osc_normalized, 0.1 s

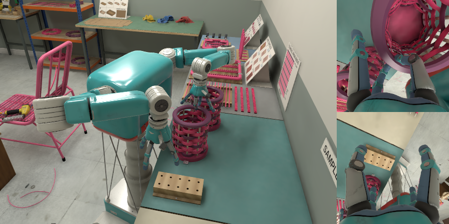R 348 -349 281, 1 0 -100, -99 10 -1, 126, tips 0 -73 123, 73 0 123, 0 73 123, -73 0 123. L 305 108 212, 0 -2 -100, 5 -100 2, 15, tips 0 14 122, 81 0 120, 0 -14 123, -83 0 119. Base. Camera 680 -919 880, -39 74 -54, 88 47 2

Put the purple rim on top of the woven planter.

[0.000, 0.000, 0.000, 0.000, 0.000, 0.000, -1.00, 0.000, 0.000, 0.000, 0.000, 0.000, 0.000, 0.000, 0.000, 0.000, 0.000, 0.000, 0.000, 0.000, -0.002, -0.020, 0.000, 0.000, 0.000, 0.99, 0.000, 0.000, 0.000, 0.000, 0.000, 0.000, 0.000, 0.000, 0.000, 0.000, 0.000, 0.000, 0.000, 0.000, 0.000]
